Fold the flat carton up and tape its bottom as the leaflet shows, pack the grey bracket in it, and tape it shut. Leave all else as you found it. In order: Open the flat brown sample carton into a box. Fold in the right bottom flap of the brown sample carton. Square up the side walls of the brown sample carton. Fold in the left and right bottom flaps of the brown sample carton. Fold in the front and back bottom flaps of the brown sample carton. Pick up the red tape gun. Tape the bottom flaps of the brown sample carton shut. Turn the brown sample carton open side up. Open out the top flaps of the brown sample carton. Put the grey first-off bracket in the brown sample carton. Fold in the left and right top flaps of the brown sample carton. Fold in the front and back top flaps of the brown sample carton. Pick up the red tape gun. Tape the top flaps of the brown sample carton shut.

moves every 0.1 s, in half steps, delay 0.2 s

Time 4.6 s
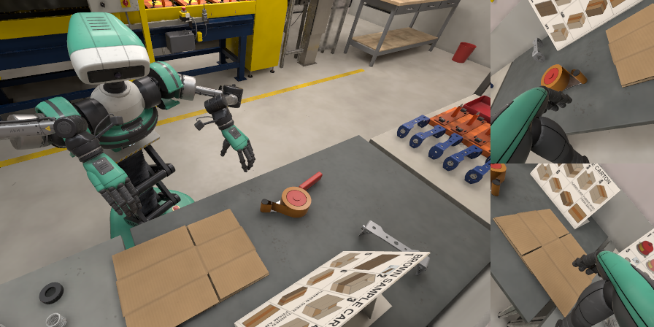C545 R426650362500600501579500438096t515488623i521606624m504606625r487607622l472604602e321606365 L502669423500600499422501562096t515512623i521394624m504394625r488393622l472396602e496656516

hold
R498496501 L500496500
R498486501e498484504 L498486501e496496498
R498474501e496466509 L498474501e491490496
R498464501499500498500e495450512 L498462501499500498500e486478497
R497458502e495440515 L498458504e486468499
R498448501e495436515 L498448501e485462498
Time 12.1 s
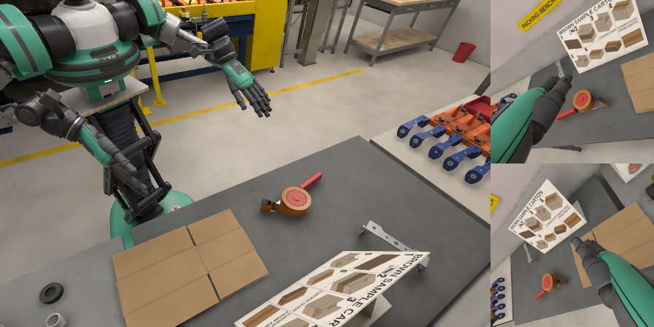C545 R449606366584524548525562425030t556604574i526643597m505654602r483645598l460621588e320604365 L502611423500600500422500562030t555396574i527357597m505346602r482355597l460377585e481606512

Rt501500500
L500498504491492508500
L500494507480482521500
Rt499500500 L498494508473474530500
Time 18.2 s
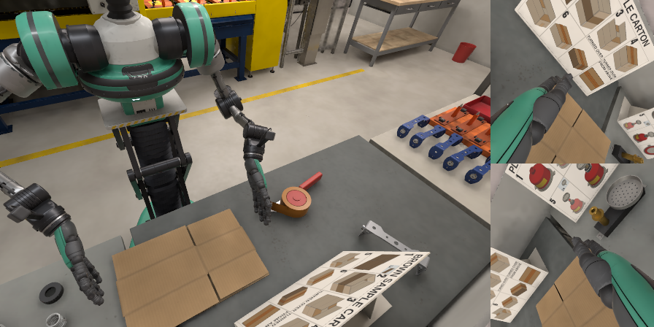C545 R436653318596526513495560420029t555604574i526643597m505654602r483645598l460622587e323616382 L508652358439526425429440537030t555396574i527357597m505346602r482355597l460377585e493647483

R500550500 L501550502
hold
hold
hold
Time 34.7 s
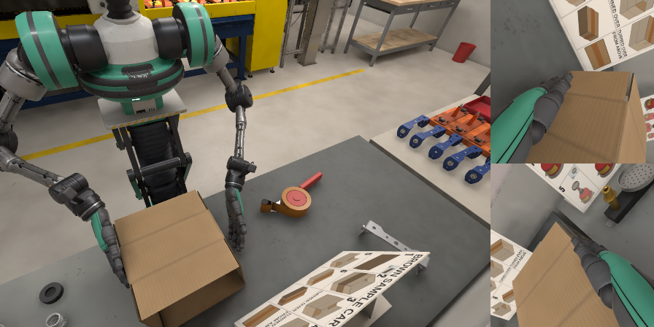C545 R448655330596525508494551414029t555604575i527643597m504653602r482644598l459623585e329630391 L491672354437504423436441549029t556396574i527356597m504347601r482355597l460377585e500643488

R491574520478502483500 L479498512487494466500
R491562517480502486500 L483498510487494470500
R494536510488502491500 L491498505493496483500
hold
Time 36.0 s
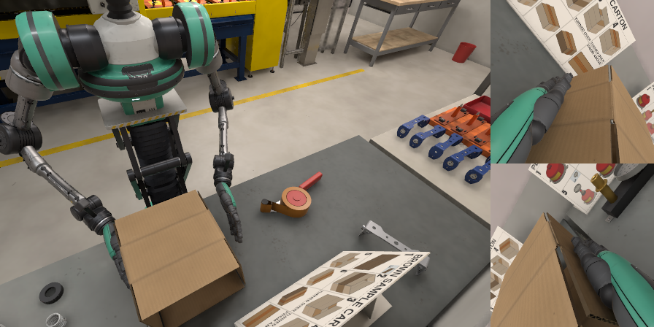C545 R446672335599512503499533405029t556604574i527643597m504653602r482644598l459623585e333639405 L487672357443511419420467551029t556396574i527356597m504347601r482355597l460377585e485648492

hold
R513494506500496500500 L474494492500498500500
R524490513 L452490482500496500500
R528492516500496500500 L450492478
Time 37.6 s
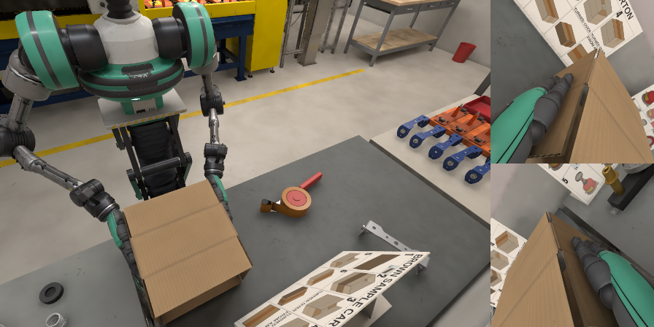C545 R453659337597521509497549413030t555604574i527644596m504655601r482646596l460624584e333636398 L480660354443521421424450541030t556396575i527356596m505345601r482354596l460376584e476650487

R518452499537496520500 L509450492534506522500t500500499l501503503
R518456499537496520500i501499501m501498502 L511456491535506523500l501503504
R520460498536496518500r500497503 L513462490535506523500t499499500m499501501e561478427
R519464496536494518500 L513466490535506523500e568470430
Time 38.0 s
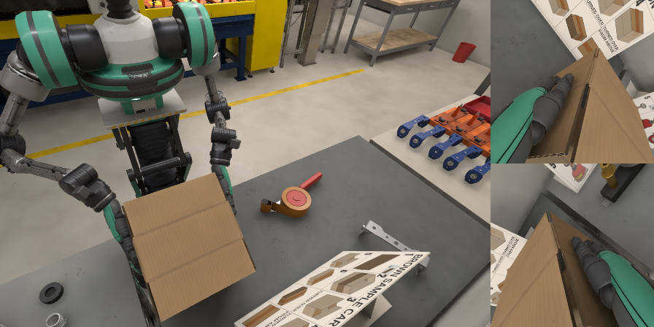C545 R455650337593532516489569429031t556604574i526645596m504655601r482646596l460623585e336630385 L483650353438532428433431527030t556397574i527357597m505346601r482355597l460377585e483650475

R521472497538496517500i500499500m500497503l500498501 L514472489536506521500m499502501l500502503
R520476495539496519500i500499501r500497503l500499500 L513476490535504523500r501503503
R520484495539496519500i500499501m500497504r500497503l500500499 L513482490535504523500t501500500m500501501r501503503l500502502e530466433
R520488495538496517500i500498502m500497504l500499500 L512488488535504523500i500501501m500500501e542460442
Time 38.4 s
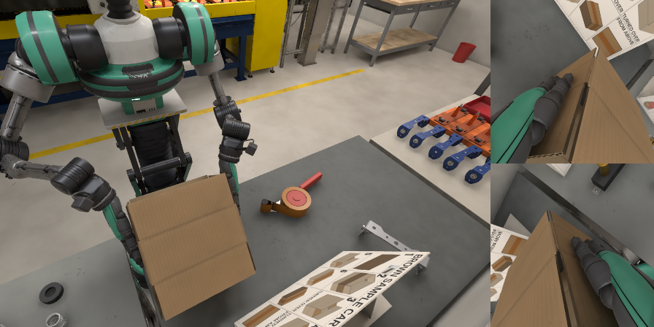C545 R458644335587540528477584450030t556604574i527644596m505654601r483645597l460622585e349627373 L487644351431540440446416507029t556396574i527357596m504347601r482355597l460377586e495643457

R521494497538498517500i500498502m500496504r500496504l500498501 L513494487534504522500e537458445
R523498496538498517500 L514500489534504522500e533456450
R523502496538498517500i500498503m499496504r499496505 L512506488535504523500i500500501l500500499e536452455
R523510496538498517500m499496505r499496505 L512514488535502523500t499500500i499500501l500500499e541446459
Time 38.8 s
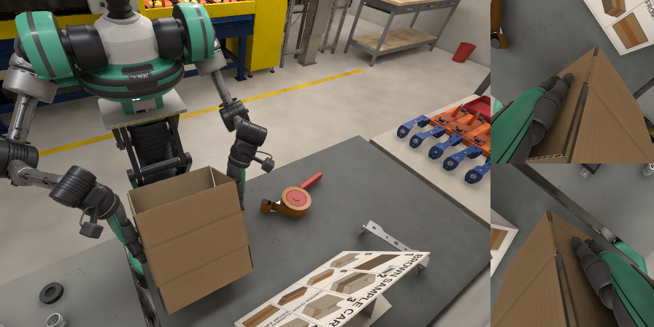C545 R461643334581544540466590472030t556604574i527644596m505654601r483645597l460621585e362623366 L490643350424543452458410486029t556396574i527357597m504346602r483356598l460379588e502635446

R523518496539498519500m499495505 L513520487535502523500r500501502l500499498e535446461
R525524495538498517500l500500501 L513526487534502522500i499500500l500499498e528444460
R521530497534500515500l500500501 L512532488531502521500i500501501r500501501l500499497e517450462
R518530499528500511500m500495506 L508534490525500518500t499500501r500503503l500498496e508460467
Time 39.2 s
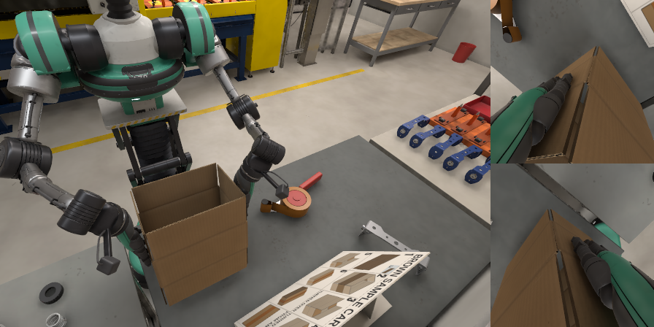C545 R464646333574543551454589492030t556604574i527644596m504654601r482645598l460621586e372619363 L492646349417543464469411466029t555396574i527356597m504347602r483356598l461379588e508626439

R513526502517500506500i499497503m500495506l500501500 L501528495513498511500t500500501i500500499r500502502l499498495e503478482
R509518504m500495506l500501499 L496520498t498499501i500500499m501500500r500501501l499497494e503494498
R506510506503502498500m500496505r500498502l500501499 L496512500499498503500t500500501i500501501r500501501l499497495e502500503
Ri500498502m500497504 Lt501500500m501501501r501501501l500500501
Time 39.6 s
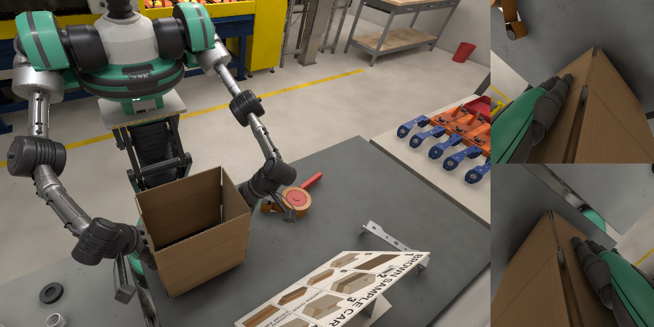C545 R466652332570541558447585505029t555604574i527643597m504653603r482644599l460622586e383615361 L494651348413541471476415452030t555396575i526356596m504346601r482356598l460378586e510618432

Ll500501502
Rm500497503r500499501 Lt498499500i501501502l500502503
R503502501m500496504 L502500499t502501500
R487496494m501497503r500500501 L517494509497500502500m500502502
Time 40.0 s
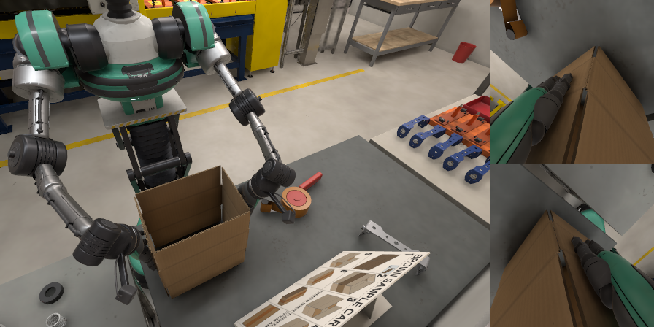C545 R466652332570542558446584505029t555604574i526643597m504653603r482643599l460623585e384615361 L494652348413541471476416452030t555396574i526356596m504346601r482355597l460377584e511617433

R471484487500502493500i501499502m501498502r501500500 L532484518494498501500t501500500i500502503
R468456489492504486500i501501500m500500499r500501499 L530456524484498500500i500501500m500501501e538500545
R473428497485504479500i500502498m500503497 L516428523476496498500i500500499m500499500r500499499e545500557
R478408506481504476500m500503497r500499500 L505410520469496495500i499500500m500499499
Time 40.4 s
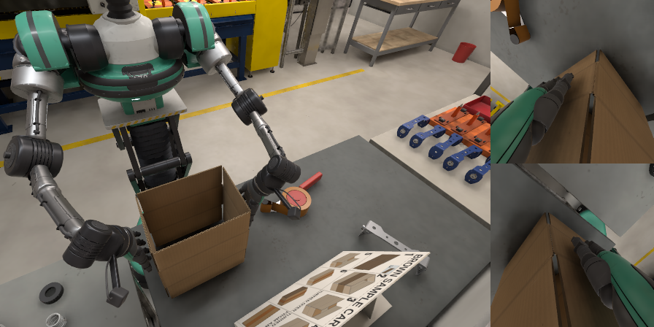C545 R462650330572540557448586505027t555604574i527642599m505650606r482643600l460623585e381615361 L498650350414540469477414454029t557396574i527357598m504348603r483356599l460377585e512618435

R481406507480504475500i500502497m500502498r500503496 L502406520469496495500i500501500
R482404506480502475500i500502497 L504404519467498496500
R482406506479502476500 L506406518467498496500
R484406505479504476500 L505406516467496496500i500495494m500501500
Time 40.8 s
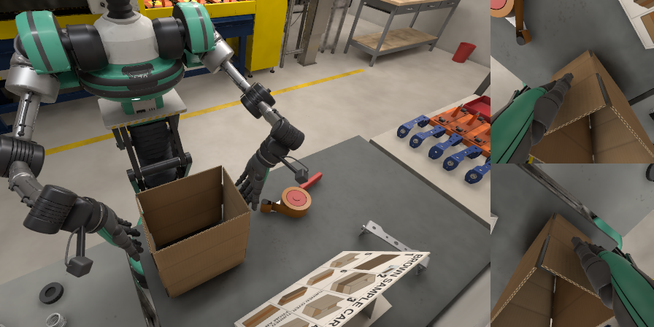C545 R458632331580535550463593494028t555604574i526642599m504653602r483641603l460623585e370617361 L500632354416535459475407472026t556396574i526361602m504349605r483355598l460377585e520618445

R485412506481504476500e464492498 L502412515472496496500
R489444504489502486500 L502442511482498497500m500496495
R496478500 L500478504493500500500
L502498499
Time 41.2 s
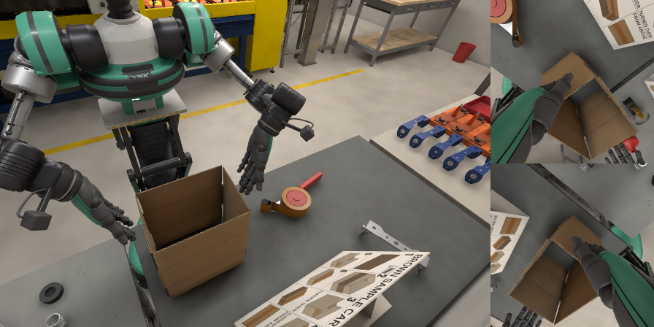C545 R455613332586529543478596480028t555604574i526641600m504653602r483642602l460623585e362617361 L500614357418529450472404492024t556396574i526360601m504353609r483355598l460377585e524618452

R502500499502498499500
hold
Lm500501500
Lm500497496
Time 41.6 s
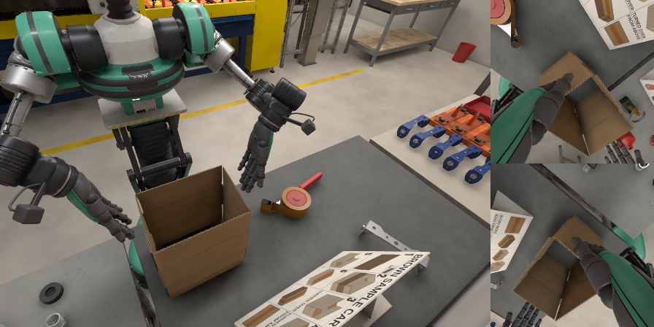C545 R455612331586528543479596480028t555604574i526641600m504653602r483642602l460623585e361616361 L501613356418528450472404493026t556396574i526360601m504350606r483355598l460377585e524617452

R500500500
L498500501
hold
hold
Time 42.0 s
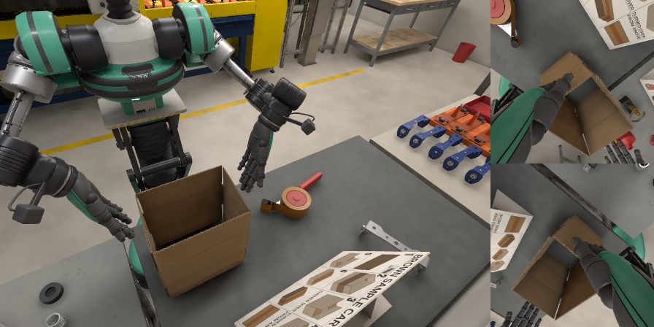C545 R455612332586528543479596480028t555604574i526641600m504653602r483642602l460623585e361616361 L501612357418528450472404493026t556396574i526360601m504350606r483355598l460377585e524617452

hold
R528498511 L486498492m500501500
R558498524498498501500 L472498480501498497500m500497496
R573502533496498505500 L453502468503498493500
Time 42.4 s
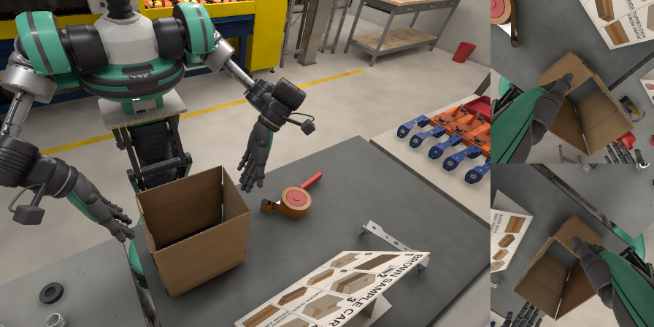C545 R455612331586528543479596480028t555604574i526641600m504653602r483642602l460623585e361616361 L500613357418528450472404493026t556396574i526360601m504350606r483355598l460377585e524617452

R570508535494500510500i500501498 L441508463505498492500
R564520537493500511500i501502497r500503496 L435518462506500490500m500497495
R561530536493500511500r500503496 L436532463506500490500
R557544534494500510500i501502496 L441546467506500490500m501499497
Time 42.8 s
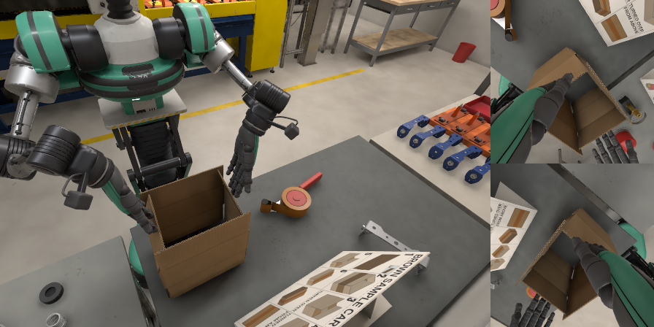C545 R470614339583535543473593476029t555604574i526641600m505656599r483643600l460623585e372615360 L489614350420535450466407489027t556396574i526360601m504347603r483355598l460377585e521617444

R551556530494500510500m499496505r499500499 L450556471506500490500
R539566523496500509500r500499500 L463566478505500492500m501499497
R527572514497502507500i500502497m498494507r499503496 L475574485503500493500m502499497
R513578506497502507500 L486578492503500493500m502499497
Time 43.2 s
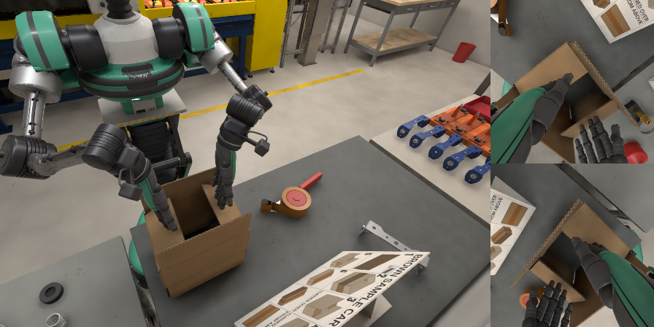C545 R479623344580543541466590472030t555604574i527641600m505657598r483641602l460623585e378615361 L480623345423543452459410485028t556396574i526360601m503347602r483355598l460377585e517617440

R500580500496502509500m499495506 L497578499504500491500m501499496
R492576495491500517500r500503496 L507576503510500485500
R489568493488500523500m499499500r500499501 L513568506513500478500m500498494
R488554491488500523500m499499501r500503496 L516556507513500476500m500496493
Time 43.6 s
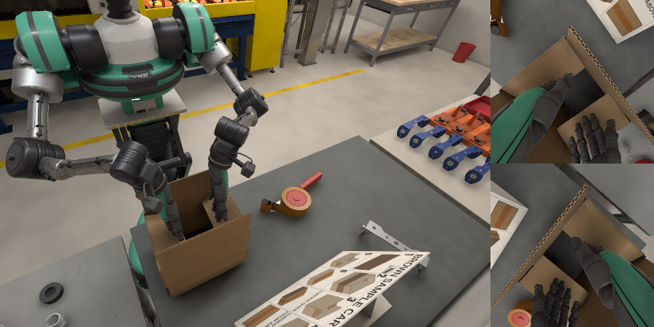C545 R481638345577550539460586469026t555604574i527641601m504650606r482642601l460623585e380619363 L478638344427550454452414482027t556396574i526360601m505348603r483355598l460377585e514621440

R488542491489502521500m500501499 L514542508511498479500m500496495
R489534493490500518500m500504496 L513532506510498482500m499493491e503490493
R490528494489500516500m500506493 L510526506510500482500m499497497
R493516497m501507493 L509518504
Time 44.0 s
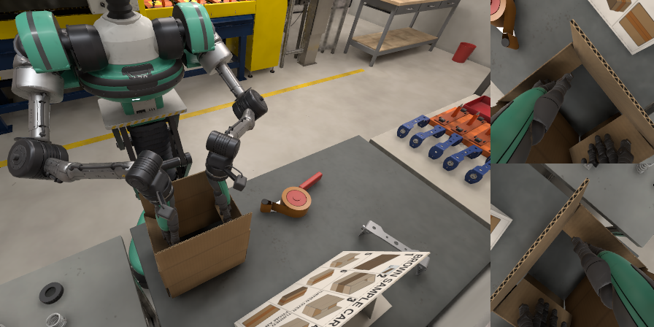C545 R479649343568565534447576462024t555604574i527641601m503646609r483642602l460623585e381619363 L481649345436564459440424475027t556396574i526360601m506348600r483355598l460377585e513621439

R497506499498500504500m501507493r500504495 Lm499498499
R499500498m501507492r500499500 Lm499498499
Rm501505494r500503496
Rm500506493 Lm499498499
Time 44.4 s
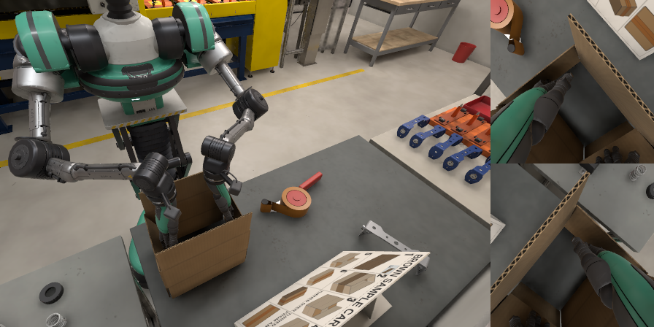C545 R478652343564570532443571459026t555604574i527641601m504650606r483642601l460623585e382619363 L482652345440570461435429472028t556396574i526360601m505347600r483355598l460377585e514620438

Rm500506493 Lm499496496
Rm500506493 Lm499497497
Rm500506493r500499500 Lm499499499
Rr499503496
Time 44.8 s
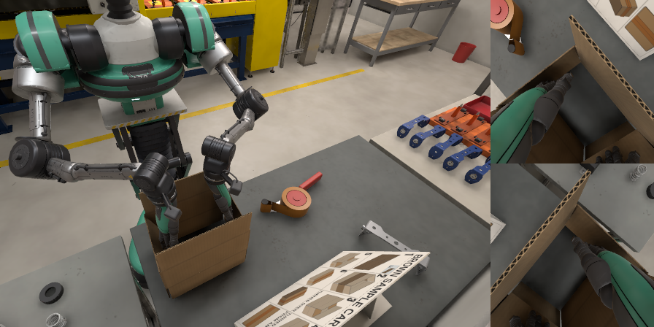C545 R478652343564570532443571459028t556604574i527641601m504652603r483642601l460623585e382619363 L482652346440570461435429472028t556396574i526360601m504346601r483355598l460377585e514620438

hold
Rm500504495
hold
Rm500503495r500503496
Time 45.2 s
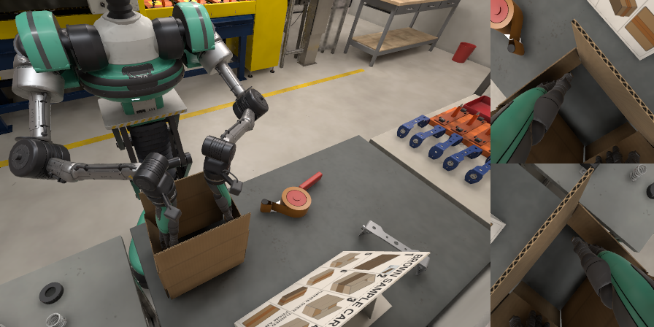C545 R478652343564570532443571459029t556604574i527641601m505655601r482642601l460623585e382619363 L482652346440570461435429472027t556396574i526360601m504348603r483355598l460377585e514620438

Rr500499500
Rr500503496 Lm500497497
hold
hold
R508468505509500483500 L491470496491500517500
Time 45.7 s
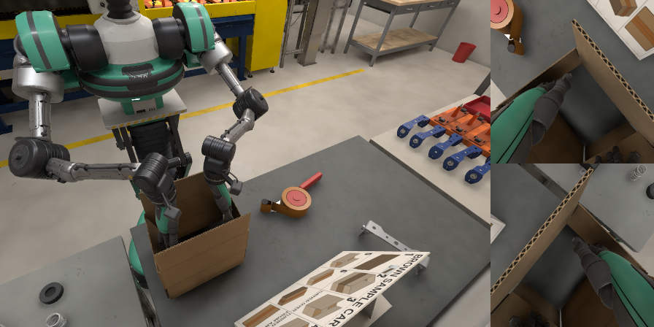C545 R478652343564570532443571459028t556604574i527641601m505654600r483640603l460623585e382619363 L482652346440570461435429472027t556396574i526360601m504347603r483355598l460377585e514620438

R516436511520500467500m500503497e478504499 L482438490481500535500m500497496
R517410513521500462500m499503497 L482410490477500539500
R512398509518500468500 L487398494480500533500m501497497
R504392502513500476500m500498502 L496388498485500523500
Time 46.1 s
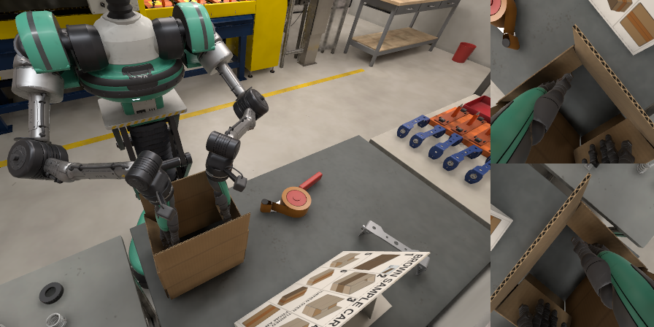C545 R480644344573557537454582466030t556604574i527641601m505657598r483642601l460623585e380619363 L479644344430557456447418478028t556396574i526360601m504346601r483355598l460377585e514621440

R499388498510500485500m500496505 L504388502492500514500m500501502
R493388497506498490500 L508388505494500510500m500502503
R491392496505498492500 L509394504495502508500m500503503
R487410501499492494500e505462481 L508420502496508505500
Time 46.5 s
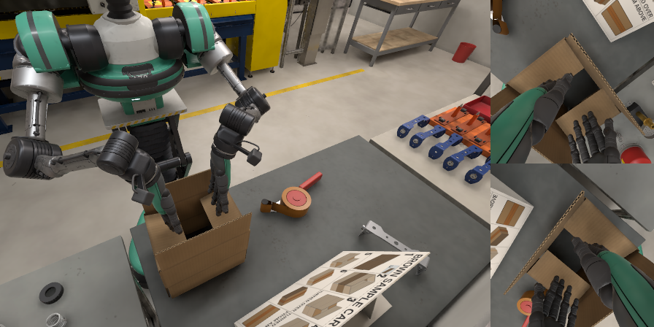C545 R481624345581543541466590473029t556604574i527641601m504655599r483642601l460623585e380616361 L479624344424543452459410485029t556396574i526360601m505344599r483355598l460377585e516618439

R486434508493486497500e492460479 L507450500496516500500e511468487
R480464521486472499500e481464479 L506474499496528493500e517458490
R475488533479460503500e471466482 L509482495496540489500e519448484
R474502539474454504500e469470483 L509488492495546484500e516442484
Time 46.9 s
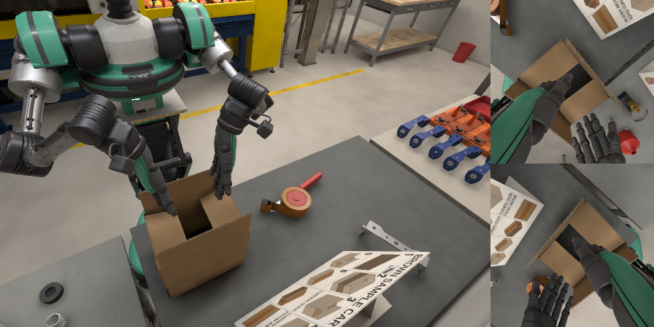C545 R479605345580540544471591470028t556604574i527641601m504654601r483642601l460623585e381609357 L480607344420539455461409490027t556396574i526359601m504347602r483355598l460377585e517611435

R475508540473454505500e475478489 L511492491495548484500e508446479
R473510541473454505500e475476489 L512498493495548484500e497456476
R474510543473454505500e478474490 L512500493495548484500e495456475
R474510543473454505500 L512504493494546482500e496454477
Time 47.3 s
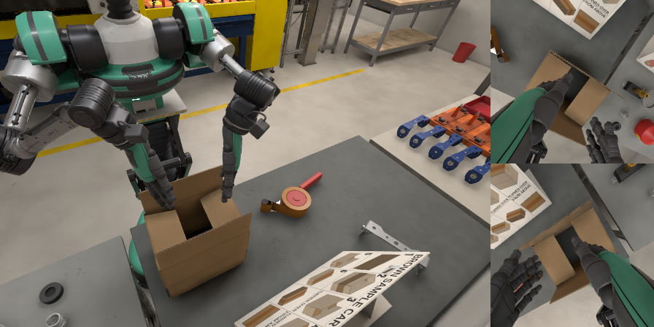C545 R472606354561552559483582445028t556604574i527641601m504654601r483642601l460623585e374602354 L482605344414547482451413509028t556396574i526359601m504347602r483355598l460377585e520598430

R475512545473454505500 L513508490494546482500e491458477
R477510544471454506500e491486496 L511508491495546484500
R477510544471454506500e486472492 L509508492495548484500
R474510543473454505500e484474493 L508508493494548482500
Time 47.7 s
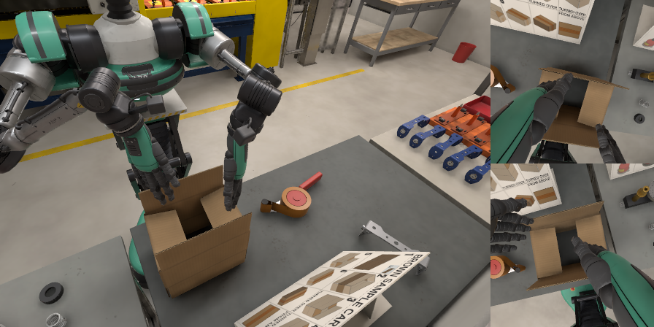C545 R466608363539567564501569427028t556604574i527641601m504654601r483642601l460623585e371598353 L485607343418557509447420529028t556396574i526359601m504347602r483355598l460377585e518590425

R474512546473454505500e491484496 L505508492494546482500
R474510546473454505500 L503506493494546482500
R475510548473454505500 L506508494494546482500
R476512547473454505500e500484496 L508510493495548484500e478470483
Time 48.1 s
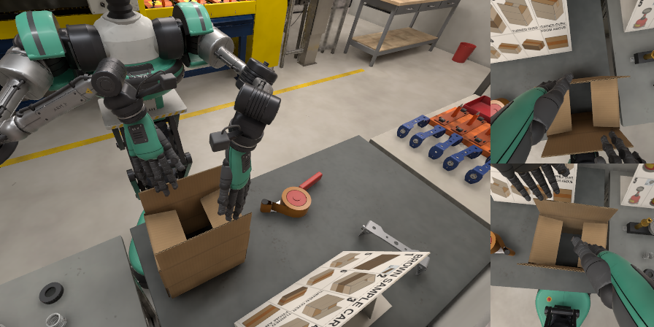C545 R461611371519579559521555419028t556604574i527641601m504654601r483642601l460623585e369595352 L487608342430565530451426546028t556396574i526359601m504347602r483355598l460377585e514586421

R477512548473454505500e496468493 L508512493495548484500e483464487
R475512548473454505500e499468494 L506512494494546482500e484468489
R473510549473454505500 L505514497494546482500e488482491
R471514550474454506500 L503516498494546482500e489492493
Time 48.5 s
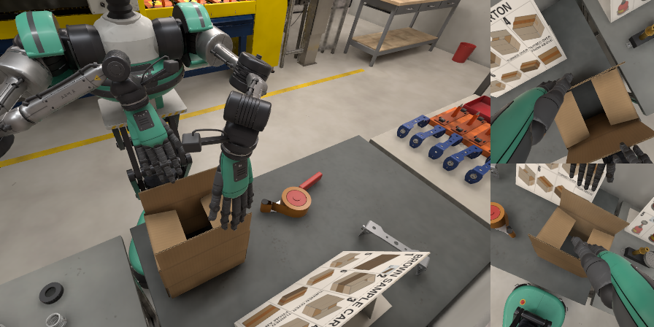C545 R455614380499589545546540421028t556604574i527641601m504654601r483642601l460623585e369591351 L489611342452573548462433564028t556396574i526359601m504347602r483355598l460377585e510580417

R473518549474456506500 L499516498495546484500e491496496
R480532537479466503500 L499518498496536486500
R489550525485476502500 L500520500497526490500
R496570509492488502500 L500522500
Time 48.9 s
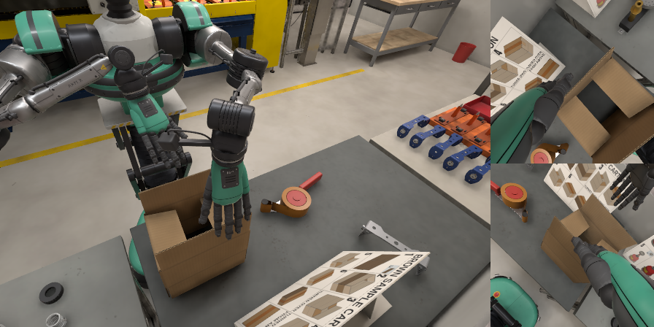C545 R449618390483596521571526435028t556604574i527641601m504654601r483642601l460623585e370588351 L491615341481580557479440577028t556396574i526359601m504347602r483355598l460377585e507577415

R500586500 L501528502
R501594495 L501536502500500500500
R501594495 L499540503
R501594495 L498540504
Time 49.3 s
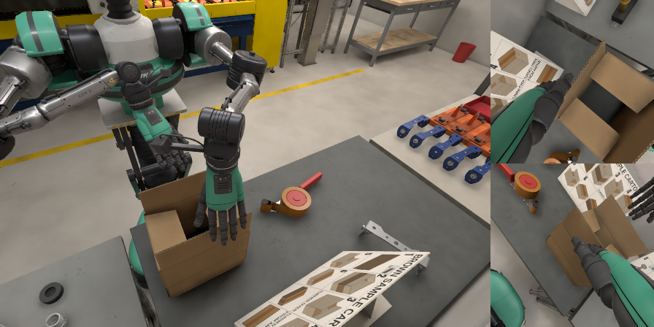C545 R448631392481597514576524439028t556604574i527641600m504654601r483642601l460623585e369593351 L491619341488581557484441579028t556396574i526359601m504347602r483355598l460377585e507579415

R502590496 L498538504
R501558497 L498524501
hold
L500500500
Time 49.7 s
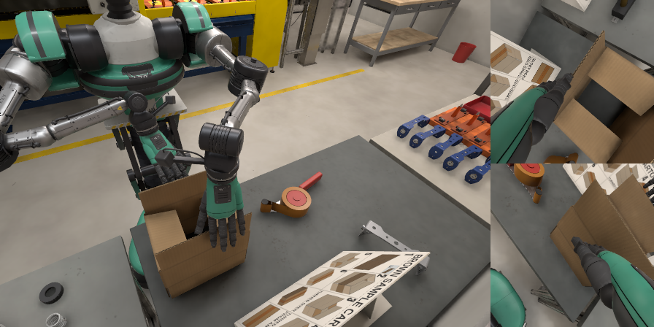C545 R448652391480597515576525439028t556604574i527641600m504654602r483642601l460623585e365603354 L491628342489581558484441579028t556396574i526359601m504347602r483355598l460377585e508584416

hold
R501500497 L499498503
R511500487 L491498517
R520500474 L483500531
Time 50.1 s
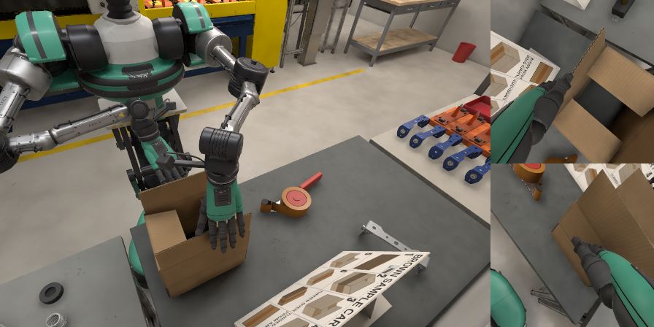C545 R448652391481597515576524439028t556604574i527641600m504654602r483642601l460623585e365603354 L491629342488581557484441579028t556396574i526359601m504347602r483355598l460377585e509584416

R517498478 L477500548i501497496
R509498488 L469502558i501497496
L461508560i501498496e535516535
Rr499504494 L455520557503502501500e525514527
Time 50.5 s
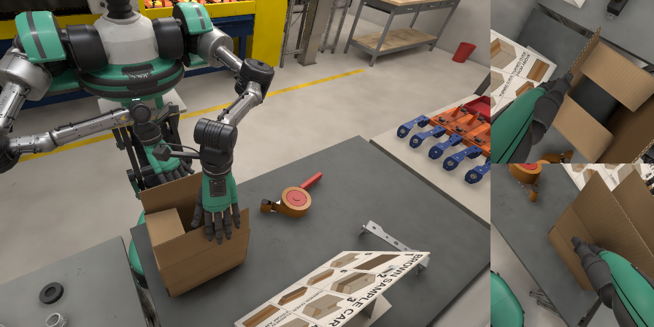C545 R451652387481597515576524439027t556604574i527641600m505651604r483642602l460623585e365603354 L487629349489581557483442580029t556396574i526358598m504347602r483355598l460377585e513586420

Rr499505493 L456530547i504501500
Rr498507491 L457536537i504504504
Rm498505495r498507490 L467540527i505505504m502503504
Rm498505494r498507490 L478542518i505505504m503503504
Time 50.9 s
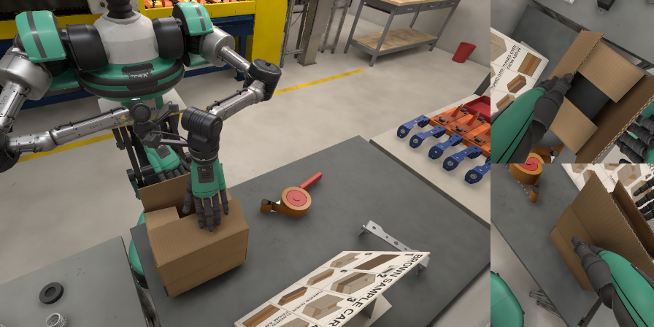C545 R451652387481597515576524439026t556604574i527641600m505650606r484639604l460623585e365602354 L480632359489583555482444581033t556396574i524353593m502343597r483355598l460377585e519589426

Rr498507490 L485542514i504503501m504504506
Rm498502497r498506490 L488540512i503501499m505505507
Rm499505493r498506489 L492528507i499500501
Rm500502497 Li498500502m507509512
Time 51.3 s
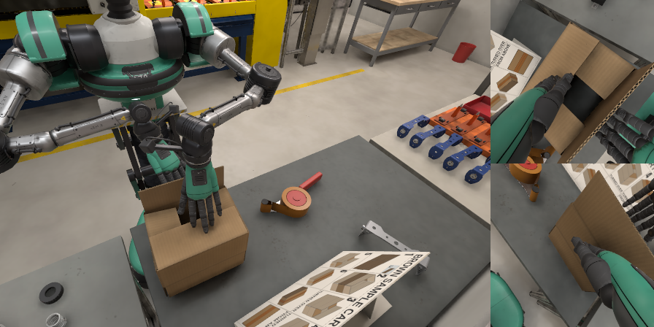C545 R451653387481597515576524439027t556604574i527641600m504652605r483642601l460623585e365603354 L476639362489583555482444581032t556396574i529358597m499340593r483355598l460377585e520593428

Rm501501498r499504492 Li497500502m507509512
Rm501503496r499506492 Li499499499m508511514
Rm501504496r499505494 L497512502m508512515
L495514503i500499499m509514516
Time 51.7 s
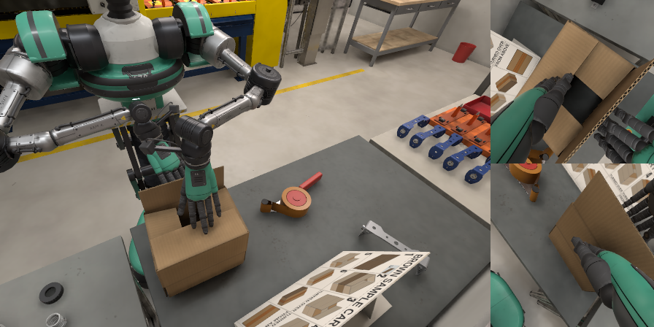C545 R451653387481597515575525439027t556604574i527641600m504650606r483642596l460623585e365603354 L476640362490583554482445581032t556396574i527358598m499340593r483355598l460377585e520594429

L495516503m510515517
R502498496r498505495 Lm510516518
Rr498506496 Lm511518519
Lm511519520
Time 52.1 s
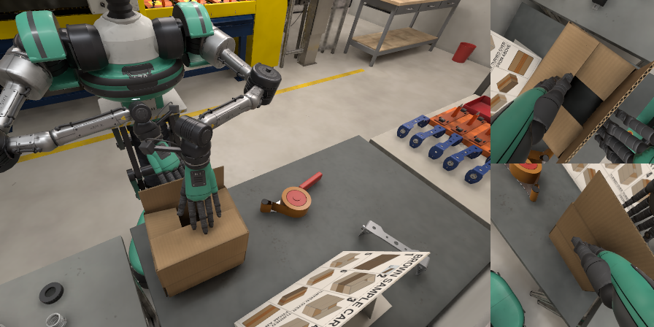C545 R451653387481597515575525439028t556604574i527641600m504653603r483643596l460623585e365603354 L476640361490584553481446582032t556396574i527357597m500341595r483355598l460377585e520594429

Rm500501498r499505496 Lm512520520
R501494495r499504496 Lm512521520
R498462501m499501498 Lm513520519
R496426505m499500499 Lm513520518
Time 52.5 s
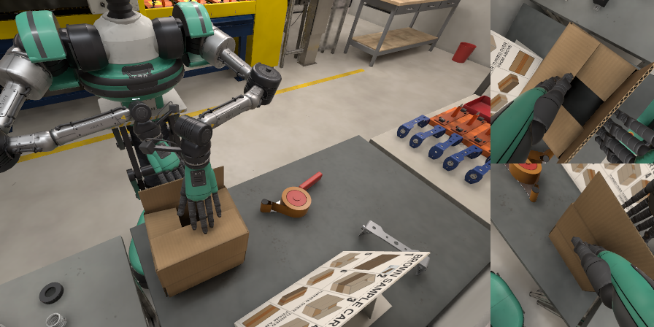C545 R451652387481597515575524439028t556604574i527641600m505654602r482644598l460623585e366603354 L476640361490585552481447582031t556396574i527357597m501343597r483355598l460377585e520594429

R499406498498500497500r498505494 Lm513519517
R503414486498500497500r498505494 Lm512519517
R513454462496498493500m500500501r498505494
R518500445492498491500r498505494 Lm511519517
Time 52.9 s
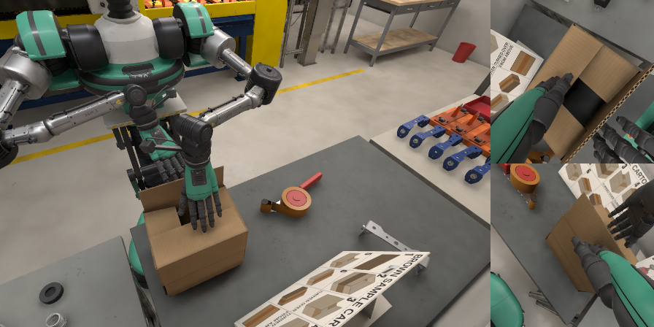C545 R451637388482597514576523439028t556604574i527641600m504653601r483645597l460623585e367597352 L476640361490585551480448583029t556396574i527357597m504346601r483355598l460377585e521594429

R520534439490498487500m500499502 Lm511520518
R516548444488498484500m499500500
R509556448488498484500 Lm508520517
R502560452489498486500m497502498r500498502 Lm507519516
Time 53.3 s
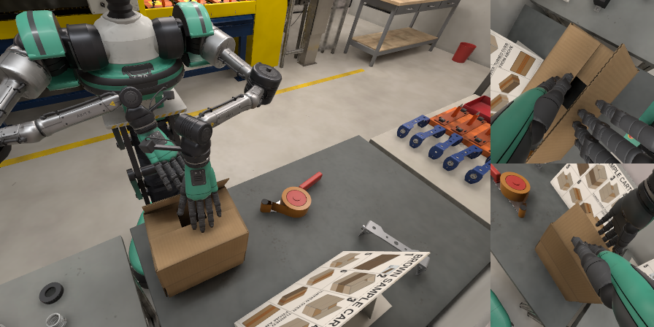C545 R455640378491599507579512440027t556604574i527641600m507652604r481649593l460623585e362598353 L476640361490585551481448583029t556396574i527357597m507346602r483355598l460377585e521594429

R496558458491498489500r501496505
R493556465493500492500m495502498 Lm506519516
R492554470494502494500m494500500e474512511 Lm506518515
R494550474497502495500r501499501e477510509
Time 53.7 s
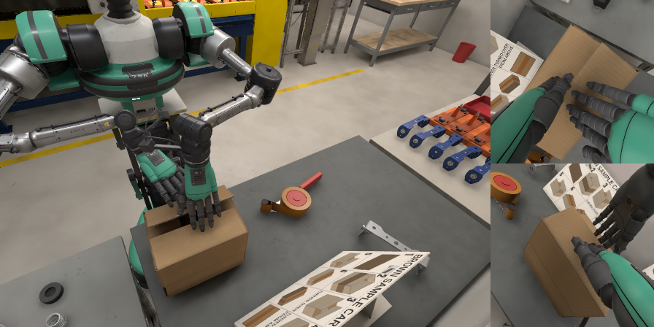C545 R455649371499600500581501442029t556604574i527641600m510654601r481646596l460623585e355601355 L476640361490585551481448583029t556396574i527357597m507347603r483355598l460377585e521594429

R493536481m493498503e487506505 L497520507m505517514
Ri499502497m493497504
Ri498502497 Lm504516513
Ri497502497m496498502 Lm504515513
